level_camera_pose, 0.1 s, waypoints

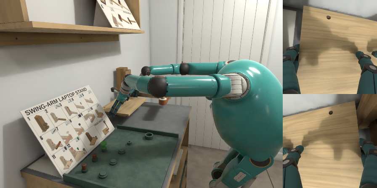R -98 415 1269, -53 85 0, 35 22 91, 126, tips 0 -72 145, 12 72 146, -12 73 145. L -166 418 1090, -39 85 36, 37 -21 90, 126, tips 0 71 146, 12 -72 146, -12 -72 146. Base. Camera 510, -1 29 96, 100 3 0
R475604567447585500535522591126t500500500i500500500m500500500 L458604523461585536537479590126t500500500i500500500m500500500 B500500500

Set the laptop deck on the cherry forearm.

R479593563446584499534523591113i500482505m500475506 L464593524461584538538477590112i500518504m500522506
